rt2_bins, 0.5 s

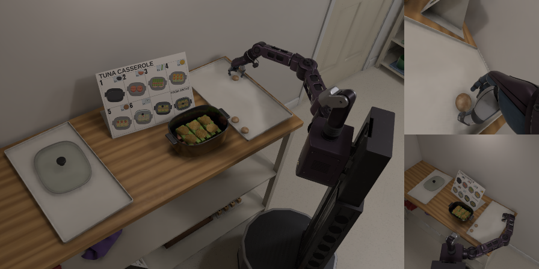R 547 -496 31, -1 0 -100, 98 19 -1, 33, tips 13 8 105, 13 70 105, 5 37 63, -8 34 55, -18 33 50. Base. Camera 209 1154 1398, 19 -64 -74, -93 -35 6

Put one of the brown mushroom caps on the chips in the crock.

0 129 128 120 128 128 128 155 128 130 128 128 126 128 128 128 128 128 128 128 128 128 128 128 128 128
